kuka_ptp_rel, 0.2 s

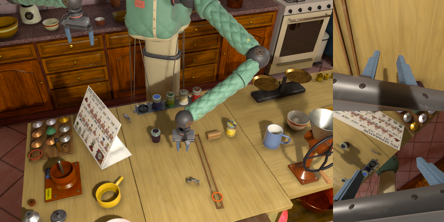R joints 96 53 -82 125 -80 98 -107, 613 -190 578, 0 0 -100, 0 -100 0, 110. L joints 57 54 -84 95 69 -71 57, 736 367 96, 0 0 -100, 24 -97 0, 36. Torso joints 941. Base. Camera 1821 592 1297, -73 -21 -65, -27 96 0

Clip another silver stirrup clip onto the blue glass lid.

L: PTP_REL {A1 0.91, A2 -2.16, A3 0.72, A4 -8.10, A5 2.51, A6 0.75, A7 -8.53}
